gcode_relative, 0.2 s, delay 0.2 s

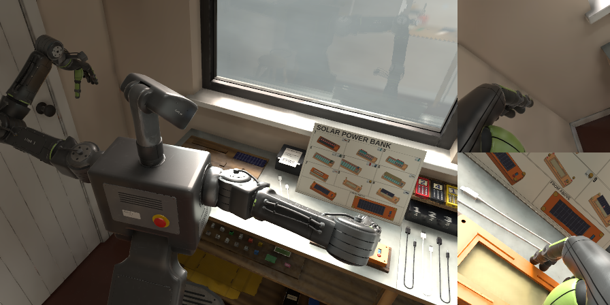R 235 -619 34, 3 -2 -100, 98 -20 3, 83, tips 14 -2 124, 23 96 127, 6 95 125, -10 43 56, -22 41 51. L 400 445 395, 0 0 -100, -100 0 0, 96, tips 15 12 123, 21 -106 124, 4 -106 125, -13 -107 122, -28 -104 102. Base. Camera -596 -346 1006, 77 17 -62, 24 -97 3

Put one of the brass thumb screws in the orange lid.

T1 G91 G1 X-0.7 Y0.0 Z11.9 A0.0 B0.0 C0.0 S85.7
T1 M100 (index) 0.0 1.8 0.0
T1 M100 (ring) 0.1 -1.5 4.0
T1 M100 (little) -1.0 0.7 1.6
